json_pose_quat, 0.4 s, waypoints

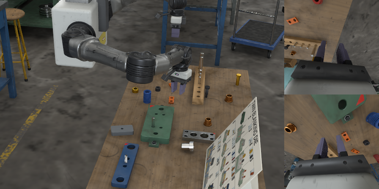R 478 -155 108, 0 -1 -100, -92 39 0, 28. L 424 277 208, 0 1 -100, 0 100 1, 34. Base. Camera 547 -1825 1003, -12 87 -49, 99 15 3
{"right": {"position": [0.478, -0.155, 0.108], "rotation": [0.003, 0.553, -0.833, 0.003], "gripper": 0.028}, "left": {"position": [0.424, 0.277, 0.208], "rotation": [0.001, 0.000, -1.000, -0.003], "gripper": 0.034}, "base": [0.000, 0.000, 0.000]}

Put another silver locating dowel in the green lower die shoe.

{"right": {"position": [0.539, -0.015, 0.108], "rotation": [0.000, 0.593, -0.805, 0.001]}, "left": {"position": [0.423, 0.277, 0.208]}}
